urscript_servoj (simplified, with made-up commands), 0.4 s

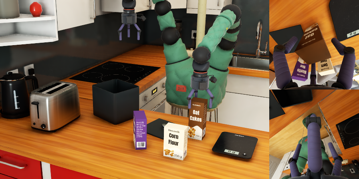R joints 1 -5 7 107 -21 72 5, 400 -292 395, 0 0 -100, 0 -100 0, 102. L joints 0 47 7 69 -24 59 13, 653 201 163, 0 0 -100, 0 100 0, 99. Torso joints 363. Camera 2182 621 770, -85 -42 -32, -44 90 0
right: servoj([0.0235, -0.0887, 0.1146, 1.8693, -0.3677, 1.2574, 0.0920])
right: rq_move(0)
left: servoj([0.0043, 0.8155, 0.1274, 1.2085, -0.4127, 1.0280, 0.2187])
left: rq_move(7)
set_torso([0.363])

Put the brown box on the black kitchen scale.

left: servoj([0.0040, 0.8159, 0.1269, 1.2071, -0.4120, 1.0312, 0.2267])
left: rq_move(95)
